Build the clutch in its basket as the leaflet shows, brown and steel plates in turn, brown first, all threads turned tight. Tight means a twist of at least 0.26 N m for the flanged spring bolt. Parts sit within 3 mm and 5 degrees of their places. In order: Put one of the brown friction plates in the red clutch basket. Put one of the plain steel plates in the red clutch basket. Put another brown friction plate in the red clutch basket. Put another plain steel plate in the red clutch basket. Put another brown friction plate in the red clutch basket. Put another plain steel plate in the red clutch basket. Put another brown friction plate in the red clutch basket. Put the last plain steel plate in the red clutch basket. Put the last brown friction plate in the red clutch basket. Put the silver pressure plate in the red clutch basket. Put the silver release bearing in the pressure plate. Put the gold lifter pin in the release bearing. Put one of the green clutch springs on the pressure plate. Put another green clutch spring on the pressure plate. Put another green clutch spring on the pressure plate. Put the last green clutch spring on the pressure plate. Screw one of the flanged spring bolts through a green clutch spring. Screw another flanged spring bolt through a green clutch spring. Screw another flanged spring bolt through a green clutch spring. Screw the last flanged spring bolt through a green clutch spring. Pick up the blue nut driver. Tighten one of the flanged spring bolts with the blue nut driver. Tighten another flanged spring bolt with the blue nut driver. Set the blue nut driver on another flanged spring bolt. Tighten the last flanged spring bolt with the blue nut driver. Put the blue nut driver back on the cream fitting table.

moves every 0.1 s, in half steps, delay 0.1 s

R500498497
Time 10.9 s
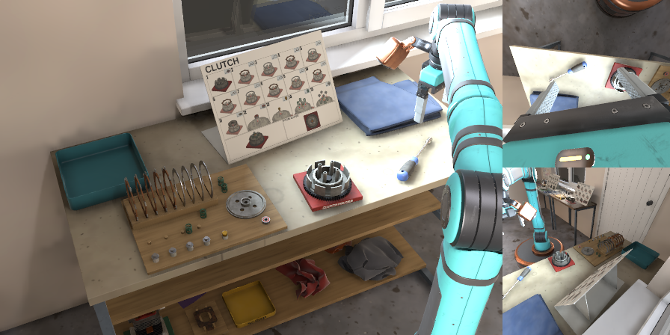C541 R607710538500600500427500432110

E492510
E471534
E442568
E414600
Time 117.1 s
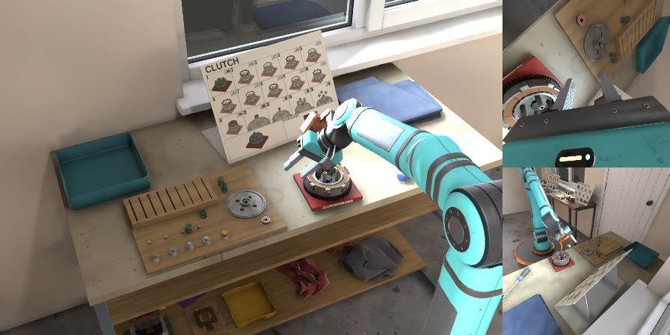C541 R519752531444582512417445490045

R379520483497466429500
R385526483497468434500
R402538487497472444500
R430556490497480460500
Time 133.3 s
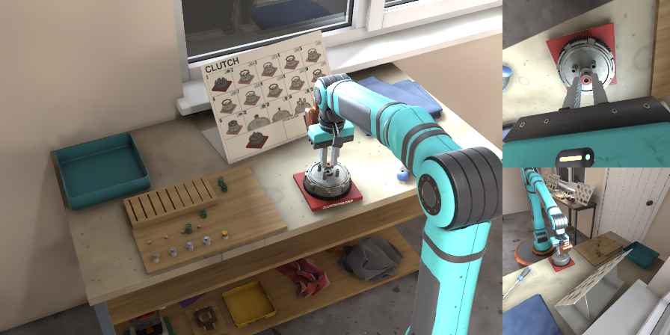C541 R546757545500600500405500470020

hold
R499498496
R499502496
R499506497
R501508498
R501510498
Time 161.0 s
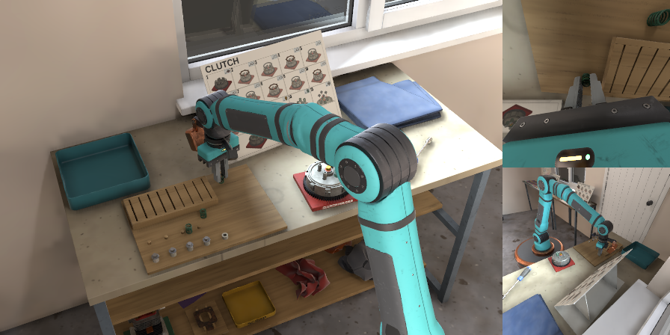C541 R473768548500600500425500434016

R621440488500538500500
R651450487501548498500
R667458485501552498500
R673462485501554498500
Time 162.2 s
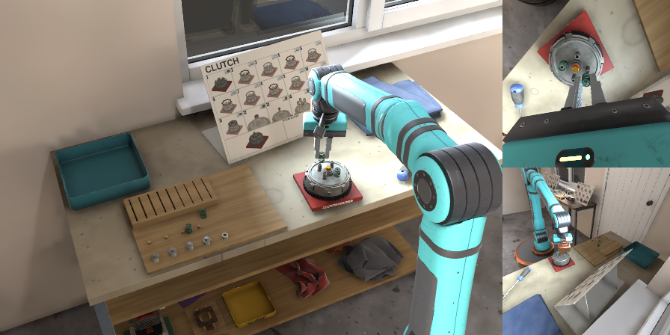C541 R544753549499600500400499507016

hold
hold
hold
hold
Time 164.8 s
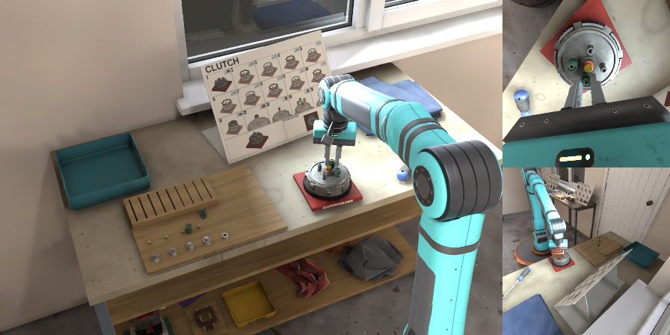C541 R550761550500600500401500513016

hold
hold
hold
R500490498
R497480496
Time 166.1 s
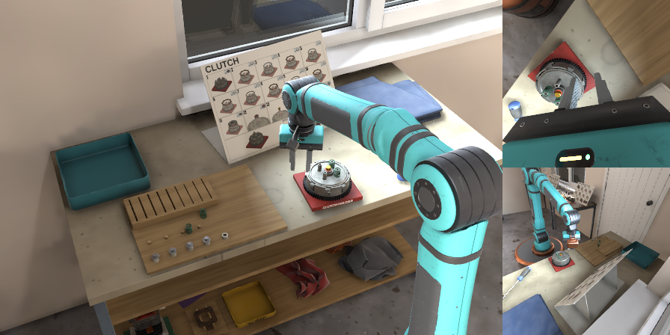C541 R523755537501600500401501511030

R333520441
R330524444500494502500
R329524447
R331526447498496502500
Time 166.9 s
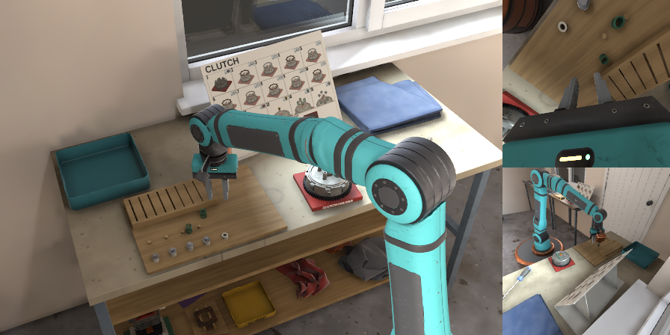C541 R466764518501600500400501505030

R455518486
hold
R496500498
hold
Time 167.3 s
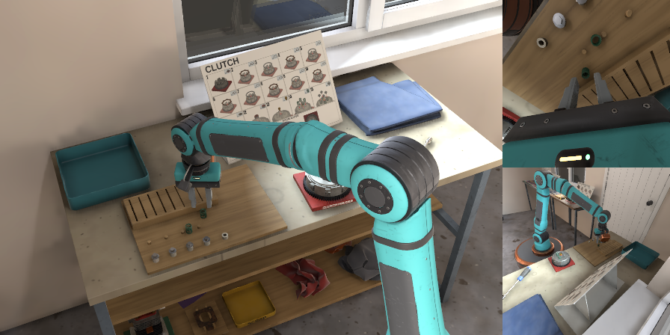C541 R461766517500600500400500504030

hold
hold
hold
R502498502
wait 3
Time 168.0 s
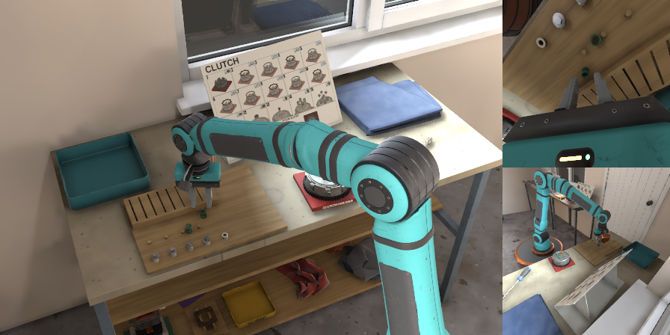C541 R461766517500600500400500504030

hold
R504506498
R504514498
R504526498
R502532500
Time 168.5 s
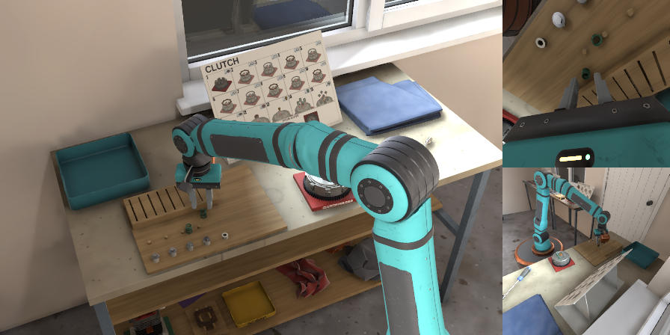C541 R461769517500600500400500504030

R502532500
R502524498
R502512498
R502504498
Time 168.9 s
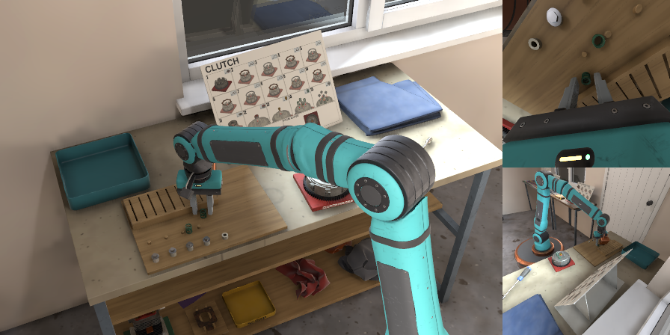C541 R461773517500600500400500504030

hold
hold
hold
R502498500500500500470
hold
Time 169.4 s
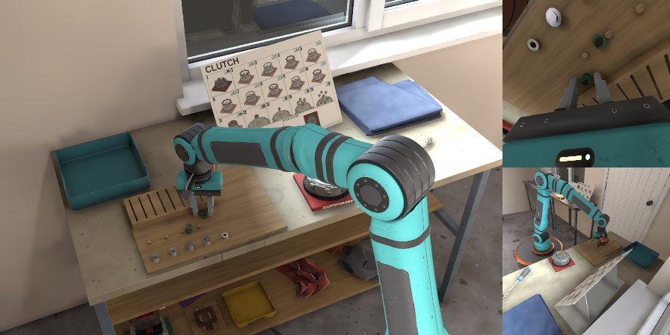C541 R461774517500600500400500504030

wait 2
R500496498
R500488498
R502478500
R512458501500498500500
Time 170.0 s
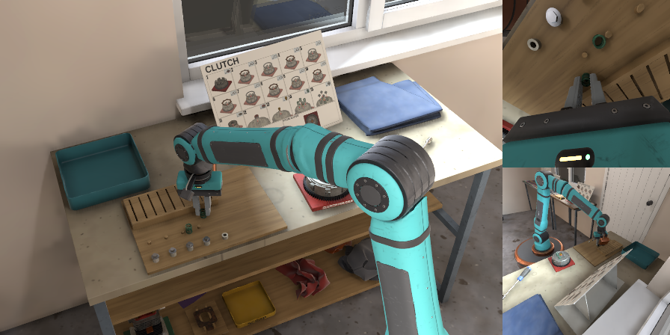C541 R461773517500600500400500504016

R526442507500494500500
R559436516500484500500
R593440527500474500500
R626454539500466500500
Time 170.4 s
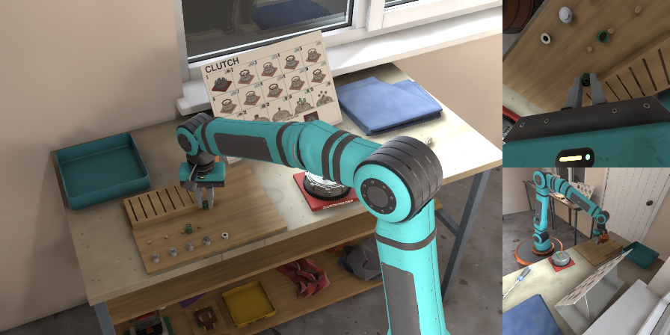C541 R467764518500600500400500499016

R649462545500460500500
R661470547500456500500
R665470550500456498500
R665472549500456498500
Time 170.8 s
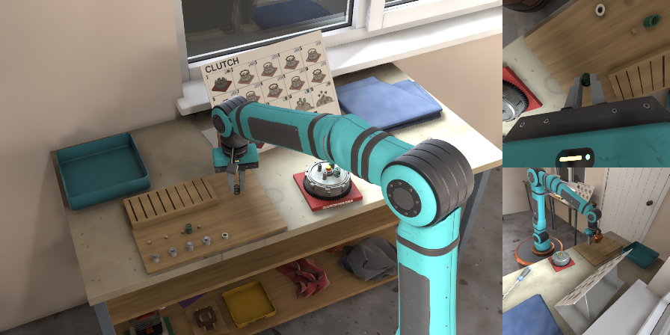C541 R487759525499600500402499479016

R665472550502456499500
R663474555503454499500
R660478559501454498500
R646484567501458498500
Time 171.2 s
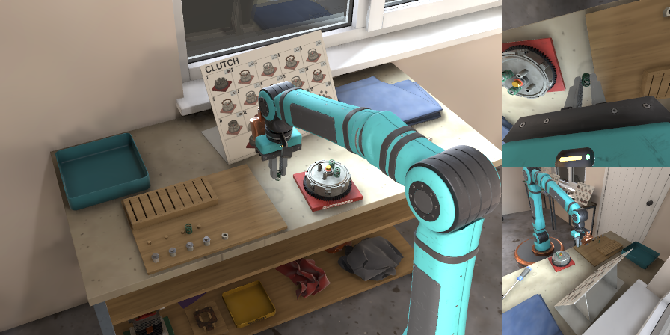C541 R515755534499600500411499455016

R629492569501462498500
R596500558501472498500
R564504541501480498500
R532502521
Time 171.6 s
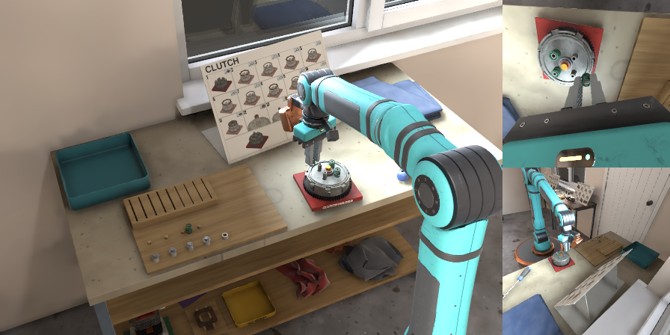C541 R538753546499600500424499435016

hold
R501498501501498499500
R500498500
hold
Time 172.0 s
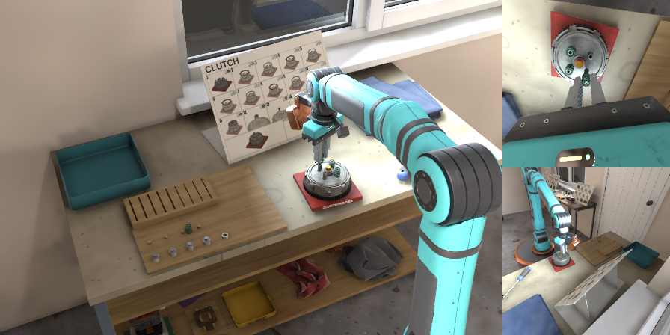C541 R541754548500600500426500433016

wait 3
R498496496
hold
hold
R498498496
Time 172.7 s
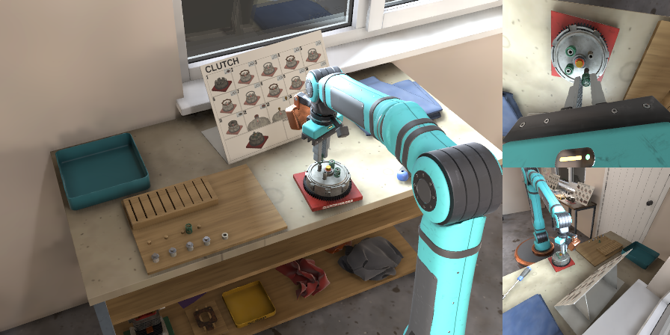C541 R541754548500600500426500432016

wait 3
R500498497
R501502499
R501508499
R500516500
R499524499
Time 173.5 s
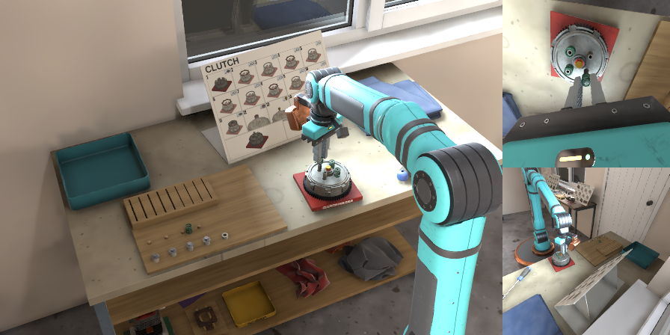C541 R541755548500600500426500432016

R500530497
R500528497
R500522497
R500512497
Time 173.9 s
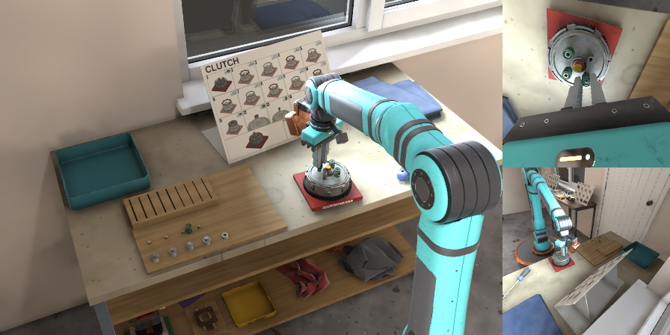C541 R541759548500600500426500432016

hold
hold
hold
R500498497500500500510
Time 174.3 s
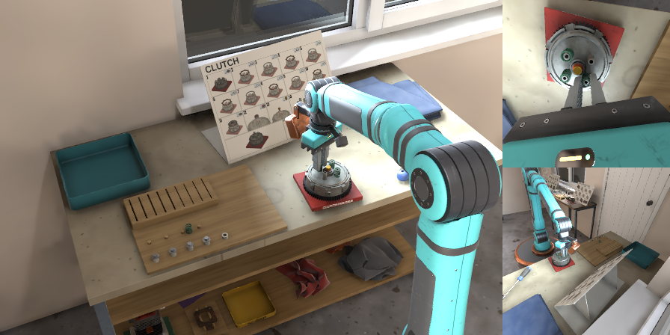C541 R541761548500600500426500432016

R500498497500500500507
hold
hold
R500496497
R500490497
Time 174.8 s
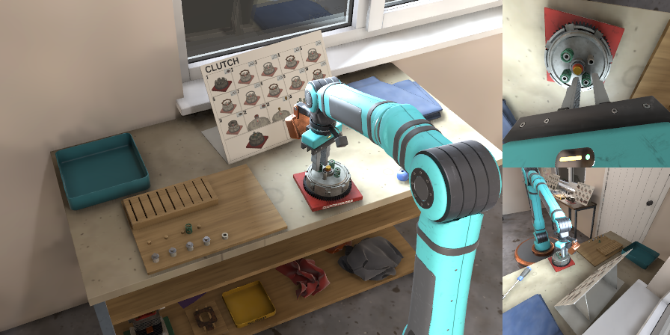C541 R541761548500600500426500432023

R497482497
R488470489500496500500
R473462476500492500500
R443464450500482500500
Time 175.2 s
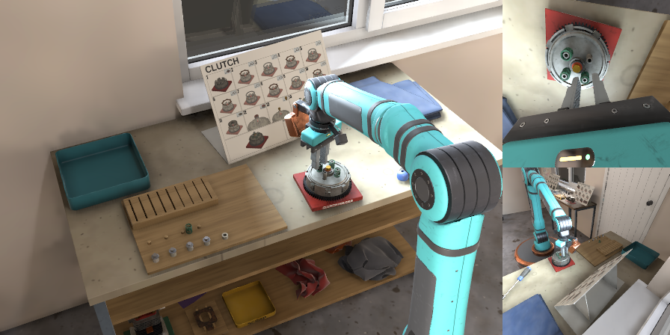C541 R540758547500600500427500432023

R415474427500472500507
R385490414500464500500
R368500412500460500500
R356510416500458500500
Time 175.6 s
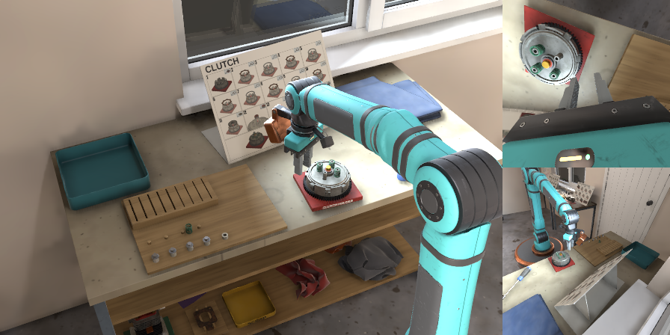C541 R525755536500600500439500421030

R350516423500458500500
R346518430498458501500
R343520431498458501500
R343520431499458503500
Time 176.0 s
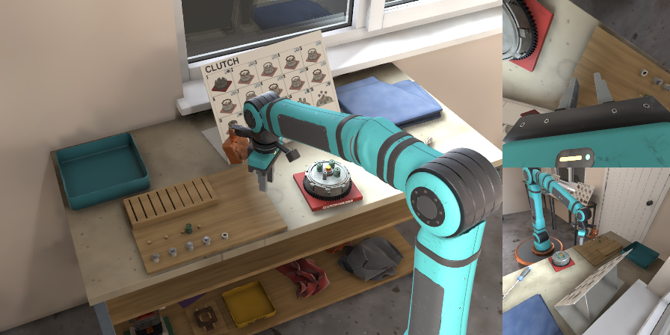C541 R500757523501600500460501408030

R343520432499458503500
R344520432499456503500
R346520433499458502500
R357522437500460502500
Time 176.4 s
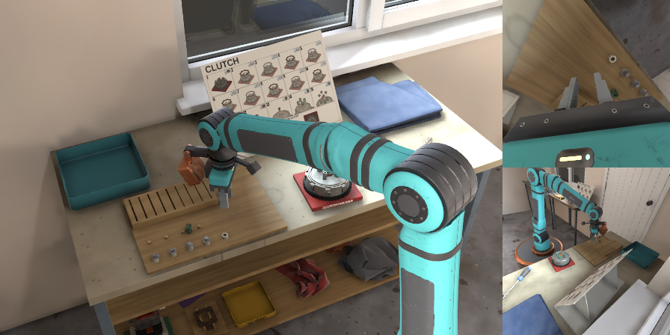C541 R474761512501600500484500401030

R373524444500466502500
R409524459500476502500
R443520475498484502500
R474512488
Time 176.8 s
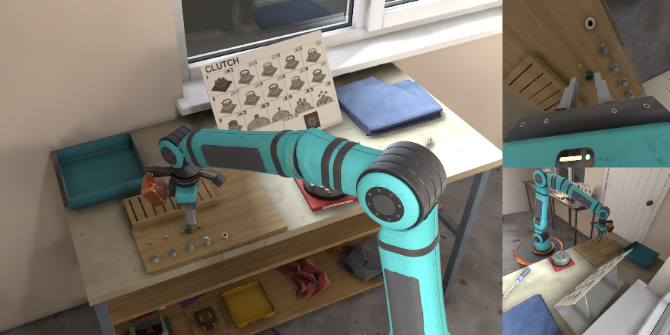C541 R453765503501600501503501400030

hold
hold
hold
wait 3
R504498502
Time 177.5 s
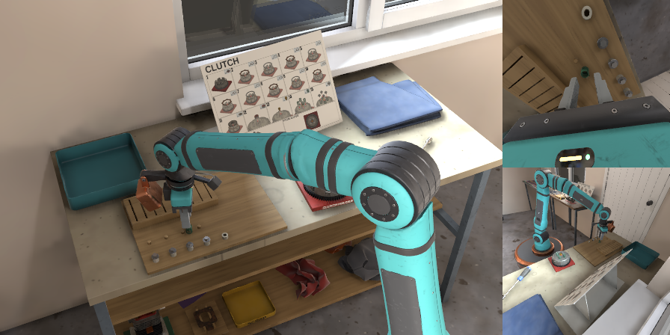C541 R452766502500600500504500400030

hold
hold
R502498500
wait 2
R502506500
R502514500
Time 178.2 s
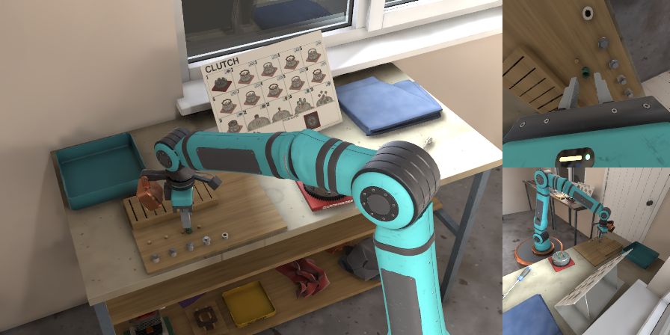C541 R452766503500600500504500400030

R504526500
R504532500
R504530500
R502524500
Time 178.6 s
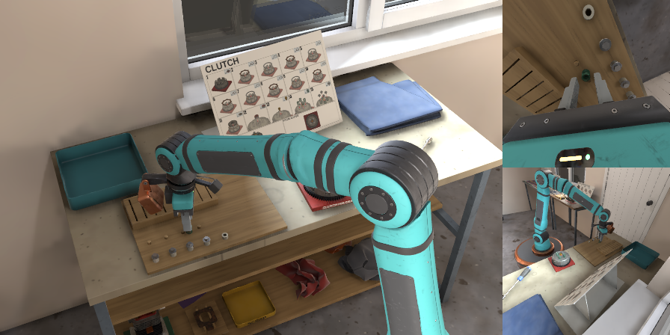C541 R453770503500600500504500400030

hold
hold
hold
hold
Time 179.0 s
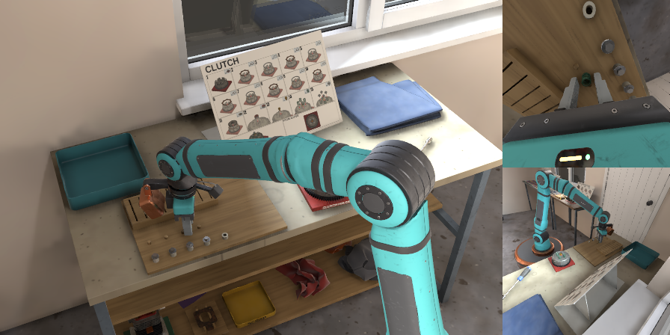C541 R453774503500600500504500400030

R502498500500500500470
hold
hold
hold
